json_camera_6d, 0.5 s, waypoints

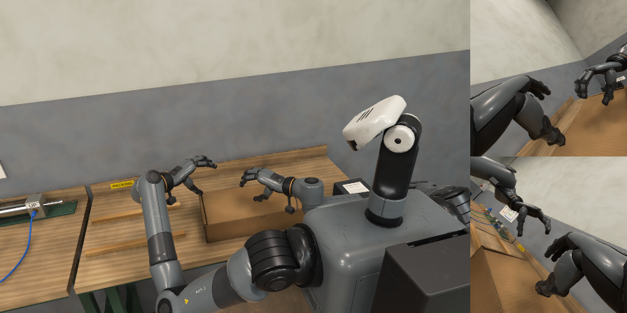R 52 116 1134, -57 44 70, -63 -78 -2, 53, tips 17 11 123, 26 79 125, 6 81 125, -15 79 121. L -102 76 1120, 61 35 71, -39 91 -11, 85, tips 17 4 124, 28 -98 125, 6 -97 125, -17 -97 121. Base. Camera 1688, -5 -87 -50
{"right": {"position": [0.052, 0.116, 1.134], "rotation": [-0.532, 0.449, -0.718, -0.625, -0.780, -0.024], "gripper": 0.053, "thumb": [0.017, 0.011, 0.123], "index": [0.026, 0.079, 0.125], "middle": [0.006, 0.081, 0.125], "ring": [-0.015, 0.079, 0.121]}, "left": {"position": [-0.102, 0.076, 1.120], "rotation": [0.686, 0.204, -0.698, -0.389, 0.914, -0.115], "gripper": 0.085, "thumb": [0.017, 0.004, 0.124], "index": [0.028, -0.098, 0.125], "middle": [0.006, -0.097, 0.125], "ring": [-0.017, -0.097, 0.121]}, "base": [0.000, 0.000, 0.000]}

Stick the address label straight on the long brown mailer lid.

{"right": {"position": [0.167, 0.111, 1.139], "rotation": [-0.474, 0.461, -0.750, -0.619, -0.780, -0.088], "gripper": 0.036, "thumb": [0.017, 0.021, 0.123], "index": [0.026, 0.072, 0.125], "middle": [0.006, 0.073, 0.125], "ring": [-0.015, 0.073, 0.121]}, "left": {"position": [-0.029, 0.042, 1.153], "rotation": [0.664, 0.344, -0.663, -0.491, 0.870, -0.041], "gripper": 0.090, "thumb": [0.017, 0.006, 0.124], "index": [0.028, -0.100, 0.125], "middle": [0.006, -0.100, 0.125], "ring": [-0.017, -0.099, 0.121]}, "base": [0.000, 0.000, -0.001]}
